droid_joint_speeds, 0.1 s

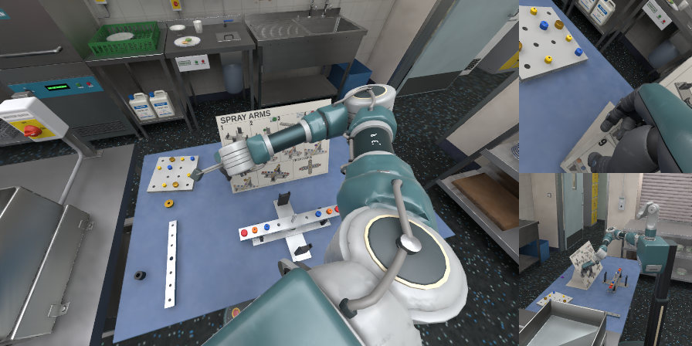R joints 82 58 -103 128 -146 73 -91, 480 -152 139, 3 0 -100, 99 -11 3, 16, tips 15 26 125, 15 69 125, 6 44 74, -10 40 66, -21 39 60. Torso joints 800. Base. Head -35 54. Camera 113 -46 651, 48 -33 -81, -57 -82 0

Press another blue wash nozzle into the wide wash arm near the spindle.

[0.00, 0.00, 0.00, 0.00, 0.00, 0.00, 0.00, 0.83, 0.000, 0.000, 0.000, 0.000, 0.000, 0.000, 0.000, 0.000, 0.000, 0.000, 0.000, 0.000, 0.000, 0.000, 0.000, 0.000, 0.000, 0.000, 0.00, 0.00, 0.00]
